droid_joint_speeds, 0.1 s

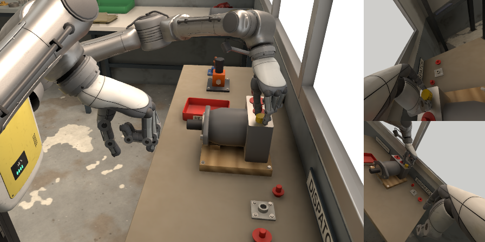R joints 103 84 -56 125 -83 90 -118, 435 -201 263, 0 0 -100, 100 9 0, 27, tips 14 21 134, 17 81 135, 7 47 80, -11 43 72. L joints 94 42 -65 72 113 -70 -27, 742 48 164, 0 1 -100, -23 97 0, 15, tips 15 -29 134, 16 -71 136, 7 -49 67, -11 -46 60. Torso joints 570. Base. Camera 506 -654 595, 3 85 -53, 100 -4 -1

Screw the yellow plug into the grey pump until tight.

[0.00, 0.01, 0.00, -0.01, 0.01, 0.00, -0.02, 0.74, 0.000, 0.000, 0.000, 0.000, 0.000, 0.000, 0.000, 0.000, 0.000, 0.000, 0.000, 0.000, 0.40, 0.34, -0.92, 0.90, -1.02, 0.82, 2.68, 0.82, -0.005, 0.022, 0.000, 0.000, -0.033, 0.004, 0.000, 0.005, 0.015, 0.000, 0.003, 0.012, -0.005, 0.000, 0.000, 0.00]
